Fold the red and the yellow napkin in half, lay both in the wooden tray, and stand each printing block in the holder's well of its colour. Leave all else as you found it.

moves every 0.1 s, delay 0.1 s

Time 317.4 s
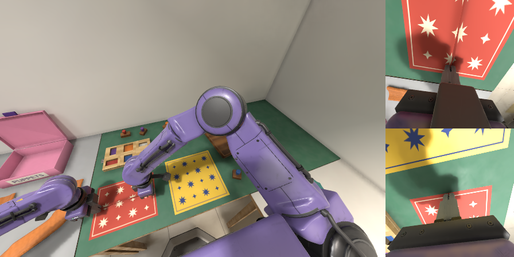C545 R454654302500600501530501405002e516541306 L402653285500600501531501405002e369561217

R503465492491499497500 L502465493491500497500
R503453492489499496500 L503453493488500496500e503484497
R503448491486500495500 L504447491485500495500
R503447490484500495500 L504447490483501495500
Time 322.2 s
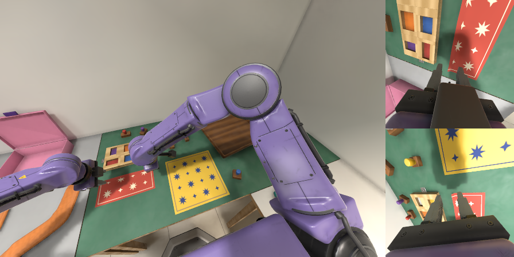C545 R461634329490595530530532410041e535530309 L409635311490595530530531410041e375548232

R577499500490500497504e568492511 L577499499491500497504e534472559
R577500499490500497500e571497508 L577500499491500497500e539477558
R577500499491500496503e571500504 L578500500491500496503e542481556
R577501499491501496500 L578499500491500496500e545485553
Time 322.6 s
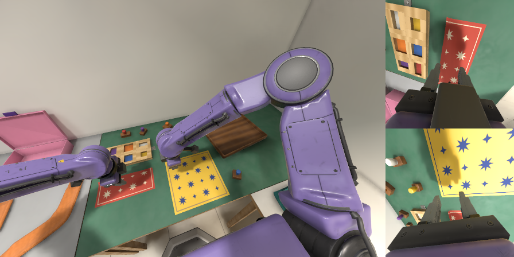C545 R484634329493598521531522407048e556527312 L431634311493598520530522407048e386540249

R577500499491501496504 L578499500491500496504e547490550
R577501499490501497500 L578500500491501496500e549494548
R576503499490500497504 L577502500491501496504e549499545
R571513498490500497500 L572512500491500496500e548508544
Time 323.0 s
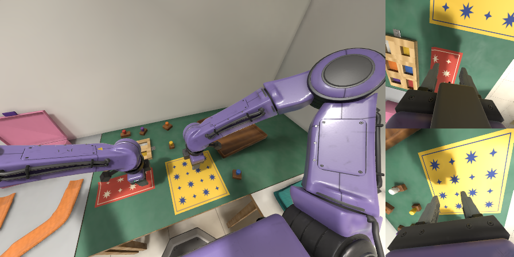C545 R507633329496599512530513406056e579530310 L454634311496599511531512406056e400537264

R563524498490500496500 L564523499492500496500e544516541
R549531497492500496500 L549530499493500497500e536521535
R534531498494500497500 L534529500495500497500
R520522498496500498500 L519521500
